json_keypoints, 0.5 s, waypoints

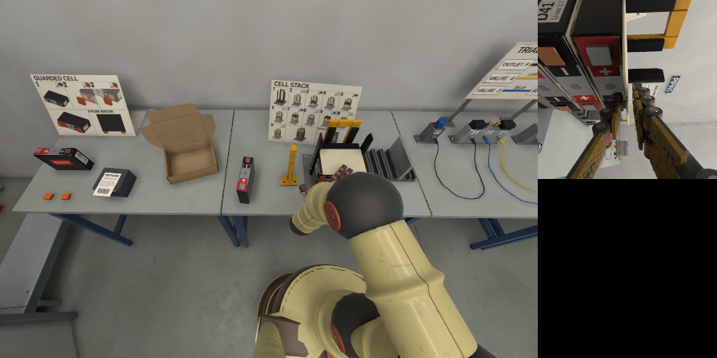R 529 -11 188, 85 -53 -1, 1 1 100, 16. Base. Camera 41 205 898, 50 9 -86, 17 -98 0
{"arm": {"points": [427.3, 52.9, 189.2, 528.9, -10.7, 170.6, 529.3, -10.4, 206.3]}, "base": [0.0, 0.0, 0.000]}

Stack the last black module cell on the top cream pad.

{"arm": {"points": [425.8, 51.5, 188.7, 527.4, -12.1, 168.4, 527.9, -11.8, 207.4]}, "base": [0.1, 0.0, 0.000]}
